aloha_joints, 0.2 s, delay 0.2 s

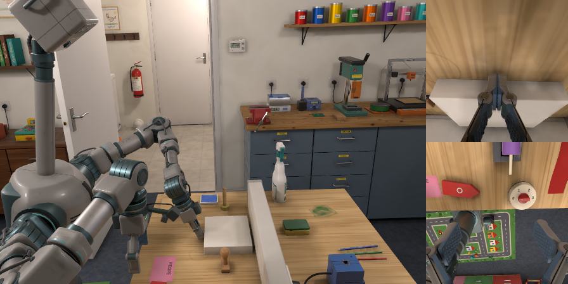R joints 131 65 -86 124 -60 108 -115, 368 -274 257, 0 -1 -100, 0 -100 1, 96. L joints 121 40 -123 125 69 -63 90, 496 152 22, 37 0 -93, 2 100 1, 0. Torso joints 225. Base. Camera 550 -974 796, 1 94 -34, 100 -2 -3
[2.117, 0.694, -2.151, 2.189, 1.196, -1.106, 1.569, 0.00, 2.286, 1.127, -1.494, 2.169, -1.050, 1.893, -2.003, 1.00, 0.225, 0.000, 0.000, 0.000]

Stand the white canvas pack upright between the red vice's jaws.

[2.112, 0.689, -2.148, 2.172, 1.196, -1.100, 1.560, 0.00, 2.286, 1.127, -1.494, 2.169, -1.049, 1.893, -2.004, 1.00, 0.225, 0.000, 0.000, 0.000]
